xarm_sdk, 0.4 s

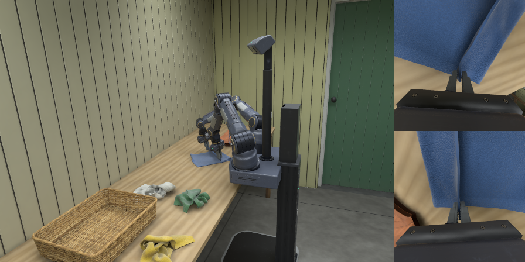R 504 -364 845, -17 -19 -97, 66 71 -25, 5. L 351 -220 843, -11 -23 -97, -37 -89 25, 11. Base. Camera -322 1624 1612, 40 -87 -28, -91 -40 -5
right.set_servo_cartesian([503.9, -363.9, 845.3, -165.4, 0.0, 137.3])
right.set_gripper_position(36)
left.set_servo_cartesian([350.7, -220.5, 842.7, 165.2, 0.5, -22.5])
left.set_gripper_position(85)
base.move(0.0, 0.0, 0.0)

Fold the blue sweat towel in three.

right.set_servo_cartesian([507.6, -359.5, 845.1, -165.0, 0.1, 137.8])
right.set_gripper_position(159)
left.set_servo_cartesian([354.9, -215.8, 844.0, 164.9, 0.1, -22.3])
left.set_gripper_position(149)
base.move(0.0, -0.1, 0.0)
